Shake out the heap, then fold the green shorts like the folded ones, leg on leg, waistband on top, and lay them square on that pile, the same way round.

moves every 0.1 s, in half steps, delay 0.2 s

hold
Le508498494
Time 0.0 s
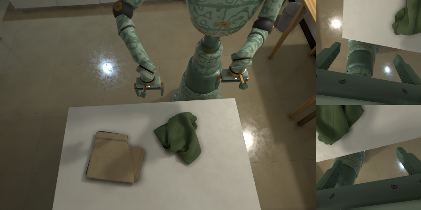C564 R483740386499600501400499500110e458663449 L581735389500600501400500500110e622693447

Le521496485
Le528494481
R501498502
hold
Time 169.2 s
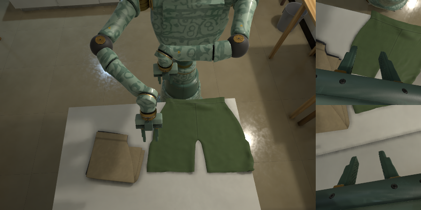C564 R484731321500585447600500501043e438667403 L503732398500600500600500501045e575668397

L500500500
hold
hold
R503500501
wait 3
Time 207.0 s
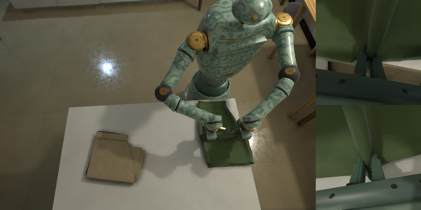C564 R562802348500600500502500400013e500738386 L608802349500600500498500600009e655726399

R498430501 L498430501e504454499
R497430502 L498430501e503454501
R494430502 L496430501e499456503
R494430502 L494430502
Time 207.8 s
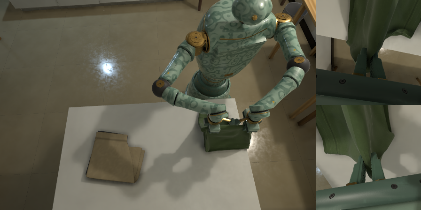C564 R560773349500600500501500400013e498724385 L606773349501600500498500600009e657708399

R494430502498500501500 L494430502497500499500e496474505
R494430502496500501500 L494430502496500501500
R495430503494500499500 L495430503494500502500
R495432506494500499500 L493432505493500500500
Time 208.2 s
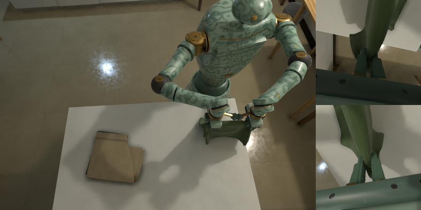C564 R559759348500600499501499400013e497716385 L604759349500600499498501600009e656701400

R493432507493500500500 L495430506494500499500
R493432507494500502500 L493432507494500499500
R495440506496500501500 L495442506494500499500e496478508
R496454505496500501500 L496454508496500501500e502486506
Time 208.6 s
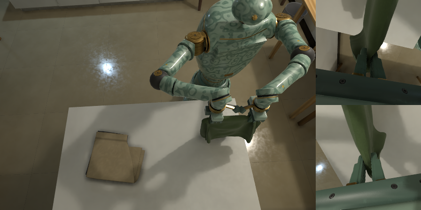C564 R558746349500600495501495400013e496708386 L603746349500600495498505600009e655694402

R498468504 L498468504
R498478504 L499478503
hold
L499494503497500499500
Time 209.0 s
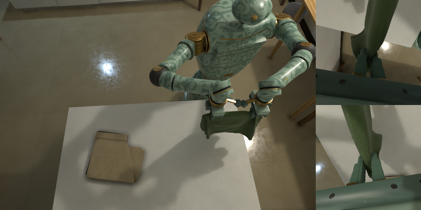C564 R557736350500600492501492400013e496703388 L602736350500600493498507600009e655690404

hold
R501498502
hold
hold
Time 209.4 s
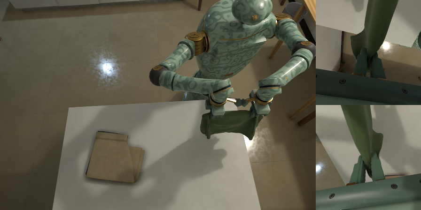C564 R557735350500600492501492400013e496702388 L602735350500600492498508600009e655689404

hold
R499498503
hold
hold
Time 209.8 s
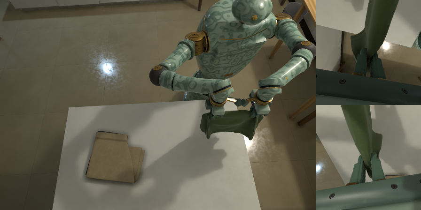C564 R557735350500600492501492400013e496702388 L602735350500600492498508600009e655689404

hold
hold
hold
hold
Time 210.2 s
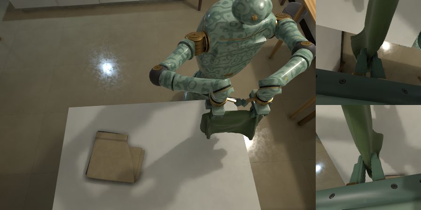C564 R557735350500600492501492400013e496702388 L602735350500600492498508600009e655689404

hold
hold
hold
hold
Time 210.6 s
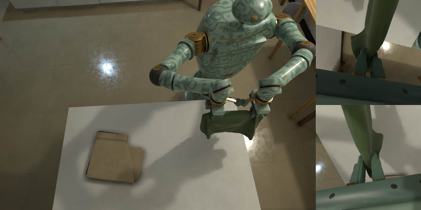C564 R557735350500600492501492400013e496702388 L602735350500600492498508600009e655689404

hold
hold
B500499500
B499496499
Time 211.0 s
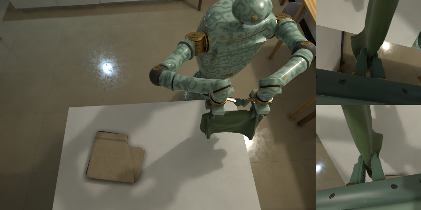C564 R557735350500600492501492400013e496702388 L602735350500600492498508600009e655689404

B498492499
B497487498
B496482498
B495477497
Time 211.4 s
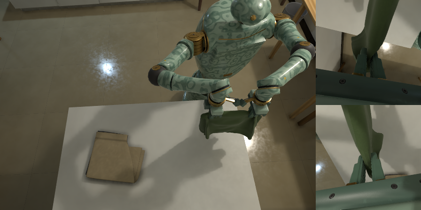C564 R555735350500600492501492400013e494702388 L601735350500600492498508600009e653689404

B494473496
B494470496
B493466496
B492463495
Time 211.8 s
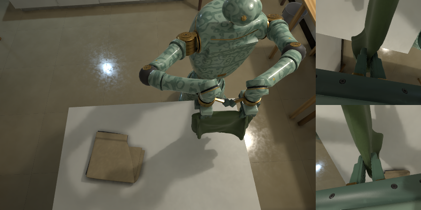C564 R543735351500600492500492400013e484702389 L588735350500600492499508600009e643689403

B491459494
B490456494
B489453494
B489451493
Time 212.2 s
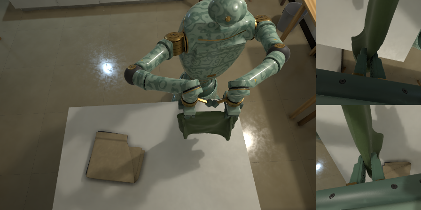C564 R524735351500600492499492400013e467702390 L570735350500600492501508600009e626689402

B489450493
B489448493
B488447493
B488446492
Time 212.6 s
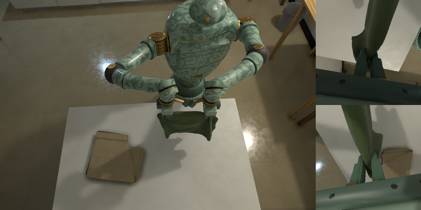C564 R500735352500600492497492400013e445702392 L546735350500600492503508600009e604689401

B488446492
B488445492
R501498502 B488446493
B488447493
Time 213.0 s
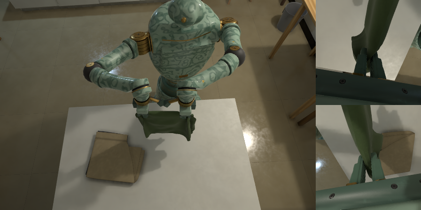C564 R474735354500600492494492400013e420702395 L520735351500600492505508600009e579689401

B488448493
B489450493
B490452493
B490454494
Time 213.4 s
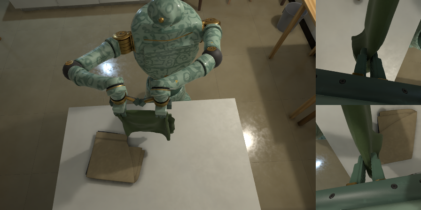C564 R449735356499600492492492401013e395702399 L494735352500600492507508599008e555689401

B490457494
B491460495
B492464495
B493467496
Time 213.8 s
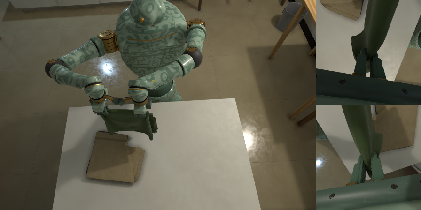C564 R427735359499600492490492401013e374702402 L473735354500600492509508599008e533689401

B494471496
B495475496
B495479497
B496483498
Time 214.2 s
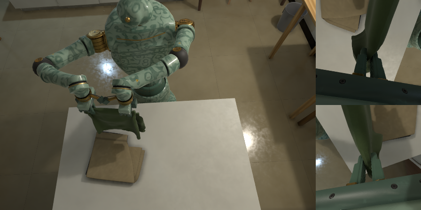C564 R412735361499600492489492401013e358702405 L457735355500600492510508599008e518689402

B497488498
B499493499
hold
hold
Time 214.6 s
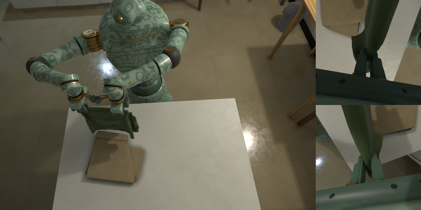C564 R405735362499600492489492401013e350702406 L450735356500600492511508599008e510689402

hold
hold
hold
hold
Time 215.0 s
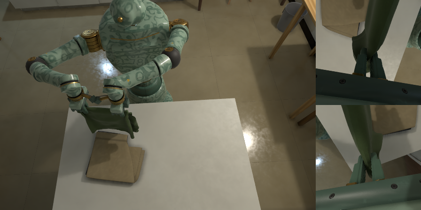C564 R405735362499600492489492401013e349702406 L450735356499600492511508599008e509689402

hold
hold
hold
hold
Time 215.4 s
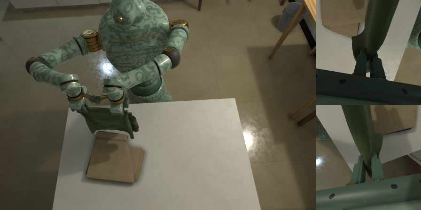C564 R405735362499600492489492401013e349702406 L450735356499600492511508599008e509689402

hold
hold
hold
hold
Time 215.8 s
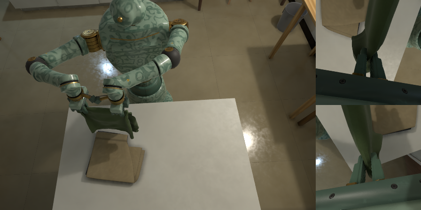C564 R405735362499600492489492401013e349702406 L450735356499600492511508599008e509689402

hold
hold
hold
hold
hold
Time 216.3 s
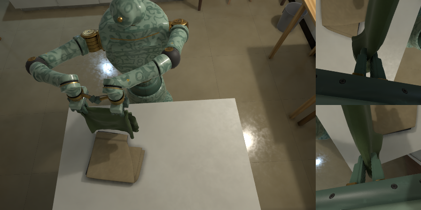C564 R405735362499600492489492401013e349702406 L450735356499600492511508599008e509689402

hold
hold
hold
hold
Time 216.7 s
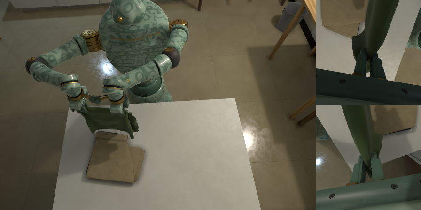C564 R405735362499600492489492401013e349702406 L450735356499600492511508599008e509689402

hold
R501498502
R502498503 L502498503
R506498505 L506498505 B502499499
R509498506500498500500 L510498508 B503498497
R512498506 L511498509500498500500 B504497496
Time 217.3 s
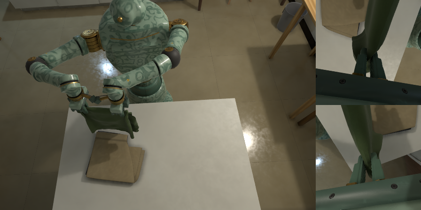C564 R405735362499600492489492401013e349702406 L450735356499600492511508599008e509689402

R513500508500498500500 L514498513 B505496495
R518498512 L519498516500498500500 B507495495
R521498512500498500500 L521498517500498500500 B508494494
R524498513500496500500 L524498517500496500500 B508494493
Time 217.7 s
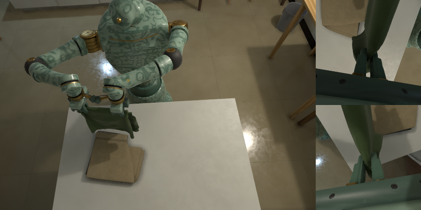C564 R405735362499600492489492401013e348701405 L450735356499600491511509599008e511688400

R526498516 L526498521 B509493492
R528496519500496500500 L530498523502496499500 B510492491
R530498518 L531498524 B511492491
R531500517500496500500 L531500524500496500500 B511491490
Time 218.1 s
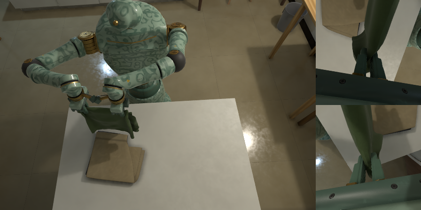C564 R405735362499600492489492401013e346700402 L450735356499600491510509599008e514686395

R535498519500496500500 L535498527500496500500 B512491490
R535498522500496500500 L537498528500496500500 B513490489
R535498522500496500500 L538498527500496500500 B513490489
R536498521500494500500 L538498527502494499500 B513490488
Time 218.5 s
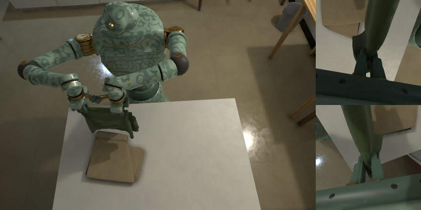C564 R405735362499600491489491401013e344698398 L450735356499600491510509599008e517684389

R538498523502494499500 L540498530 B514490488
R540498523502496499500 L542498532500496500500 B514489488
R539498521500496500500 L539498529500496500500 B514489488
R538498523500496500500 L538498530502494499500 B514489488
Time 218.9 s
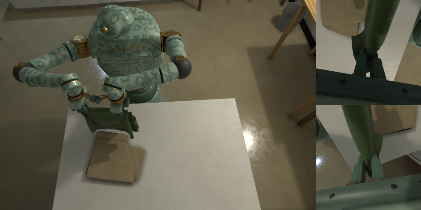C564 R405735362499600492489492401013e341696394 L450735356500600491511509599008e520682383

R536498524500494500500 L539498531 B514490488
R538500523 L539498529500496500500 B513490489
R538498523500496500500 L538498527500496500500 B513490489
R536498521500496500500 L537498528500496500500 B513490489
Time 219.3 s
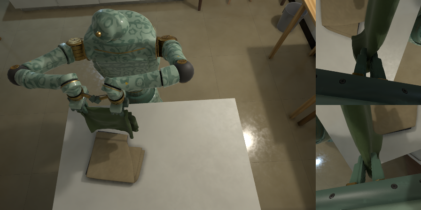C564 R405735362499600492488492401013e338694388 L450735356500600491510509599008e521680377

R533498519500496500500 L534498528500496500500 B512491489
R531498517500496500500 L531498524500496500500 B511491490
R531498520500496500500 L531498524502496499500 B511492491
R528498519500496500500e515500487 L530498523502496499500 B510492491
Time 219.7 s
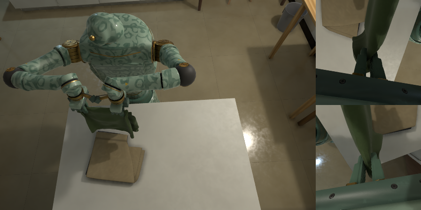C564 R405735362498600492488492401013e336691384 L450735356499600491511509599008e522679372

R525498515502496499500 L526498521 B509493492
R524498513 L523498518500498500500 B509494493
R521498512500498500500 L521498517500498500500 B508495494
R517500510 L521500512 B506495494
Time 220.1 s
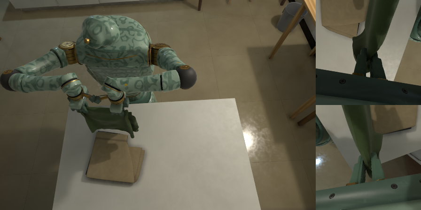C564 R405735362499600492489492401013e335691380 L450735356500600492511508599008e522678369

R514498510500498500500 L515498511500498500500 B505496495
R511498509499498498500 L510496510 B504497497
R509498506 L508498509500498500500 B503497498
hold
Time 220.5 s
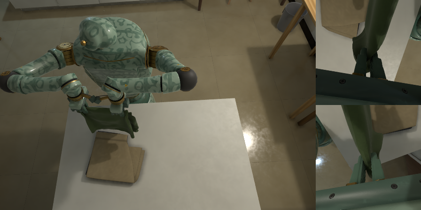C564 R405735362499600492488492401013e335690377 L450735356499600492511508599008e523678366

R502498503 L502498503
hold
hold
hold
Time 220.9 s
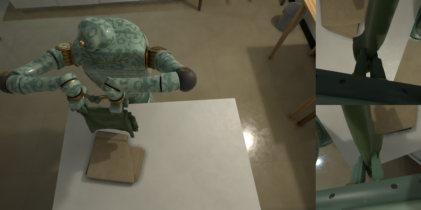C564 R404735362499600492488492401013e334689377 L450735356499600492511508599008e522678366

R498498501
hold
hold
hold
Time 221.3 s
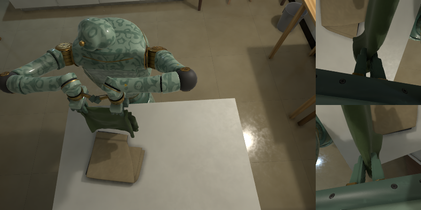C564 R405735362499600492488492401013e334689377 L450735356499600492511508599008e523678366

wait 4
R501504504 L501504504
R502512506502500499500 L502512506502500499500
R503522508503500501500 L504522509503500501500
R503530508504500499500 L505532511504500499500
